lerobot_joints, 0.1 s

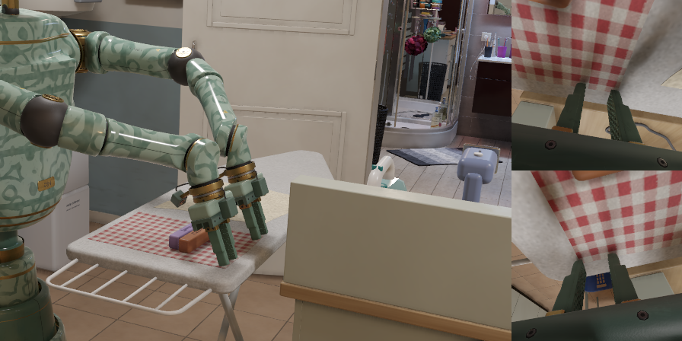R joints 86 10 -99 57 89 -74 76, 652 -84 898, 36 -1 -93, 2 100 -1, 28. L joints 98 7 -124 58 105 -56 71, 652 84 897, 37 -1 -93, 3 100 0, 28. Torso joints 345. Base. Camera 1179 -1302 1438, -35 90 -26, 92 38 6
{"right_j1.pos": 86.2, "right_j2.pos": 10.3, "right_j3.pos": -98.7, "right_j4.pos": 57.1, "right_j5.pos": 89.3, "right_j6.pos": -73.9, "right_j7.pos": 76.1, "right_grip.pos": 25, "left_j1.pos": 97.7, "left_j2.pos": 6.8, "left_j3.pos": -124.0, "left_j4.pos": 58.3, "left_j5.pos": 104.8, "left_j6.pos": -56.4, "left_j7.pos": 71.4, "left_grip.pos": 25, "t1.pos": 345.4, "forward.pos": 0.0, "left.pos": 0.0, "turn_left.pos": 0.0}

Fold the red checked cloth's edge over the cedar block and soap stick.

{"right_j1.pos": 86.0, "right_j2.pos": 10.1, "right_j3.pos": -98.6, "right_j4.pos": 56.6, "right_j5.pos": 89.2, "right_j6.pos": -73.6, "right_j7.pos": 75.8, "right_grip.pos": 25, "left_j1.pos": 97.2, "left_j2.pos": 6.5, "left_j3.pos": -123.9, "left_j4.pos": 57.6, "left_j5.pos": 104.7, "left_j6.pos": -56.2, "left_j7.pos": 71.1, "left_grip.pos": 25, "t1.pos": 345.4, "forward.pos": 0.0, "left.pos": 0.0, "turn_left.pos": 0.0}
